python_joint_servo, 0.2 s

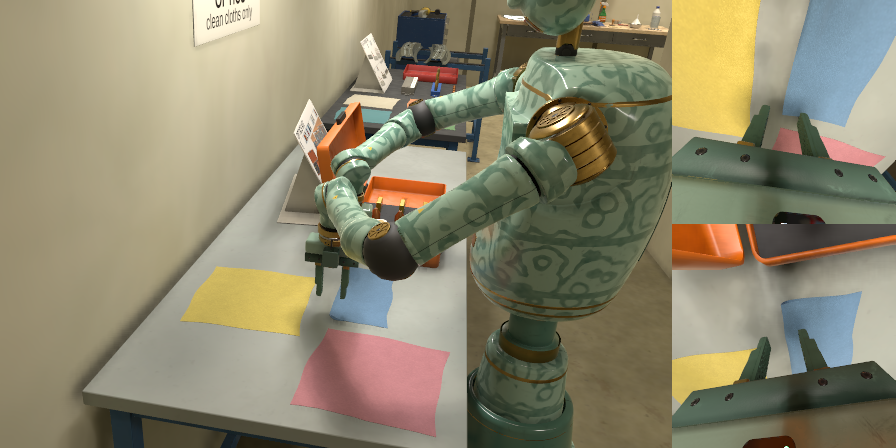R joints 66 30 -90 93 -142 93 -56, 432 -124 60, 0 1 -100, -100 -9 0, 40. L joints 57 20 -77 89 90 -107 12, 427 65 60, 0 0 -100, -100 -2 0, 40. Torso joints 429. Base. Camera 225 1215 726, 16 -90 -40, -98 -19 5
right.servo_j([1.159, 0.520, -1.577, 1.631, -2.476, 1.616, -0.986])
right.gripper.move(0.040)
left.servo_j([0.989, 0.343, -1.351, 1.557, 1.565, -1.863, 0.201])
left.gripper.move(0.040)
torso.move(0.429)
base.move(0.000, 0.000, 0.000)

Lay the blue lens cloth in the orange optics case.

right.servo_j([1.175, 0.504, -1.613, 1.645, -2.463, 1.598, -1.087])
left.servo_j([0.979, 0.427, -1.348, 1.642, 1.575, -1.864, 0.212])
